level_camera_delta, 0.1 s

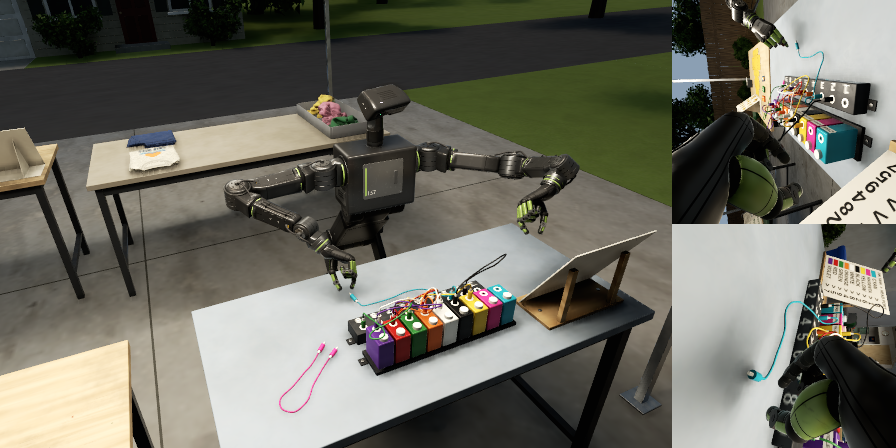R -3 876 1163, 10 79 -60, 99 0 17, 13, tips 15 27 124, 15 66 126, 6 44 74, -10 40 66, -21 39 60. L 562 695 1168, -6 70 -71, 100 0 -8, 13, tips 15 -27 124, 16 -66 126, 7 -44 74, -10 -40 66, -21 -39 59. Base. Camera 935, -2 49 87, 100 4 0

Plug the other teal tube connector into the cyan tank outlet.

R501500500498518501499t500500500i500500500m500499499r500500500l500500500 L500500500500500500501t500499500i500500500m500500500r500500500l500500500 B500500500
